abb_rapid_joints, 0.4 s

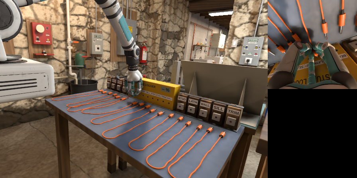R joints -9 51 85 -2 35 -2, 701 99 811, 16 0 -99, 96 23 15, 16, tips 0 -16 146, 13 -4 145, 12 12 146, -12 10 146, -10 -4 144. Torso joints 664. Base. Camera 4 -519 1074, 72 65 -24, 68 -74 6
MoveAbsJ [-9.1,50.7,85.1,-2.1,35.2,-2.4], vmax, fine, tool0;
g_MoveTo 16.4;
Set_thumb [0.0,-15.8,145.9];
Set_index [13.2,-4.0,145.3];
Set_middle [12.3,12.2,146.2];
Set_ring [-12.1,9.6,145.5];
Set_little [-10.0,-4.2,143.8];
Set_torso [663.9];
Set_base [0.0,0.0,0.0];

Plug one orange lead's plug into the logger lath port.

MoveAbsJ [-9.6,46.6,91.4,-3.5,29.5,4.9], vmax, fine, tool0;
g_MoveTo 30.8;
Set_thumb [0.0,-22.1,146.1];
Set_index [20.3,-6.1,146.6];
Set_middle [13.0,17.6,146.3];
Set_ring [-13.6,21.1,147.6];
Set_little [-20.3,-6.7,146.2];
